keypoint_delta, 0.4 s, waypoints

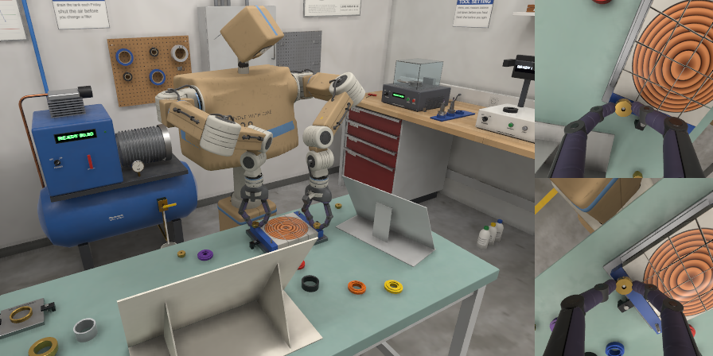R -49 672 1111, 0 100 1, 99 0 -14, 20, tips 0 -18 146, 0 18 146. L 160 672 1099, 0 100 0, -82 0 57, 20, tips 0 18 145, 0 -19 146. Base. Camera 728, -1 41 91, 100 1 0

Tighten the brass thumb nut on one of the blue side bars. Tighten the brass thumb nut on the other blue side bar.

R500498500493501500508501499t500495500i500505500 L500498500494500505507500498t500504500i500496500 B500500500
